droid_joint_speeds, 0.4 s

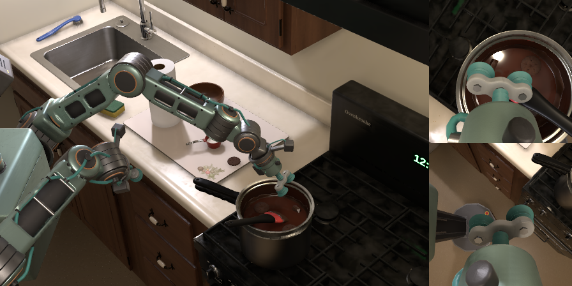R joints 145 35 73 118 30 -43 105, 384 -15 440, -3 62 -78, 98 18 11, 40. L joints 129 0 14 72 13 -24 151, 760 169 250, 53 -5 -85, -38 -90 -19, 40. Torso joints 776. Camera 759 -1122 1443, -11 77 -63, 99 9 -7

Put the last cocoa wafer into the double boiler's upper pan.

[0.00, 0.01, 0.00, 0.00, 0.00, 0.00, 0.00, 0.00, 0.28, 0.26, -0.25, 0.49, -0.10, 0.08, -0.48, 0.00, 0.000]
